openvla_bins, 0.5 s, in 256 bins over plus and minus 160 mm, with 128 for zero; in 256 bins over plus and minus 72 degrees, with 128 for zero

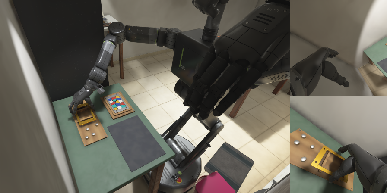R -341 76 969, -7 76 64, -86 27 -42, 96, tips 15 -10 124, 23 104 125, 6 104 126, -10 40 66, -21 39 60. L 122 -9 296, -6 76 65, 85 -30 43, 96, tips 15 12 123, 21 -106 124, 4 -106 125, -13 -107 122, -28 -104 102. Base. Camera 756, 6 -76 -65

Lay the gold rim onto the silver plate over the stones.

126 137 136 128 127 127 255 128 128 128 128 128 128 128 128 128 128 128 128 128 128 128 128 128 128 128 128 128 255 128 128 128 128 128 128 128 128 128 128 128 128 128 128 128 128 128 128
